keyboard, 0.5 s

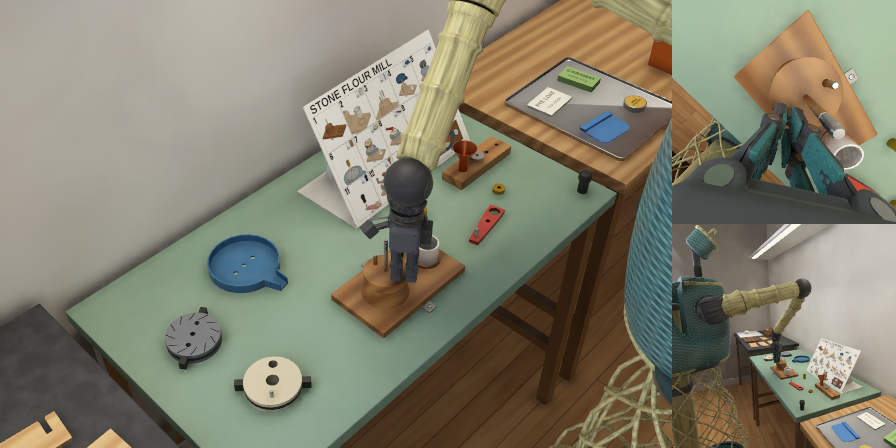R 98 1198 1133, -1 100 1, 17 -1 99, 6. Base. Camera 1299, -2 69 73, 100 3 0

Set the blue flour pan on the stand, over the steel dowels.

> z14
